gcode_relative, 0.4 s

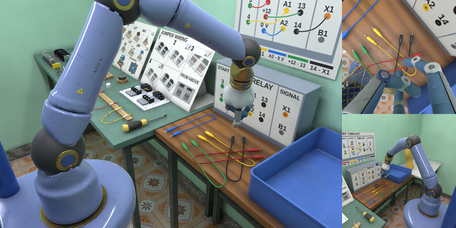R 573 -74 136, 24 21 -95, 25 -96 -15, 29, tips 0 29 102, 17 10 147, -17 10 147. Base. Camera -34 -523 582, 53 68 -50, 78 -62 -2

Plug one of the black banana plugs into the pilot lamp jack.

G91 G1 X25.4 Y-2.2 Z-26.3 A9.4 B6.6 C-29.7 S28.9
